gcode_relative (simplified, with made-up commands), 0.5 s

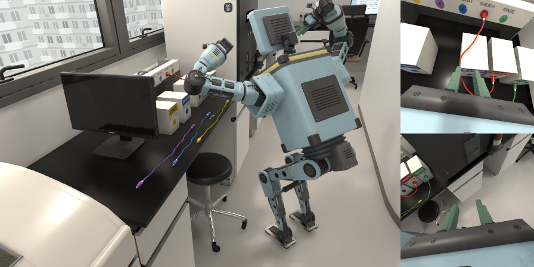R 332 -274 1218, 63 17 -76, 24 -97 -2, 40. L 455 368 1064, 57 39 -72, 57 -82 1, 28. Base. Camera -980 1165 1504, 79 -42 -45, -49 -87 -6

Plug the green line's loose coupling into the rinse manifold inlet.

M100 (base) 14.0 -27.9 4.0
